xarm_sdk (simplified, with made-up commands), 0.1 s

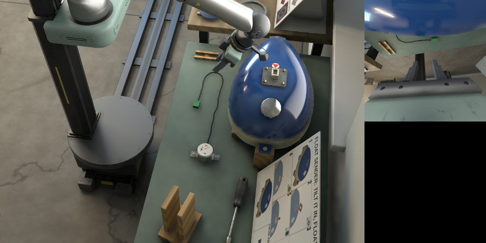R 532 -163 181, -52 3 -86, -8 -100 1, 36. Camera 680 -1315 1399, -14 59 -80, 98 19 -4
arm.set_servo_cartesian([532.4, -162.5, 181.2, 179.2, 31.1, -5.2])
arm.set_gripper_position(280)

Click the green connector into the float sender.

arm.set_servo_cartesian([513.2, -157.0, 160.0, 178.9, 37.1, 18.2])
